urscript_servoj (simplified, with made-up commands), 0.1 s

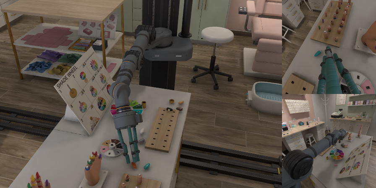R joints 39 -25 86 20 23 45 -92, 891 -157 46, 67 21 -71, 59 -73 35, 32. Torso joints 703. Base. Camera 1769 -139 985, -82 1 -57, 1 100 1
servoj([0.6738, -0.4428, 1.4996, 0.3487, 0.3970, 0.7878, -1.6099])
rq_move(191)
set_torso([0.703])
set_base([0.000, 0.000, 0.0000])

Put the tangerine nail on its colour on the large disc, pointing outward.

servoj([0.7171, -0.5069, 1.5088, 0.3661, 0.3974, 0.7321, -1.5579])
set_base([0.000, 0.000, -0.0001])
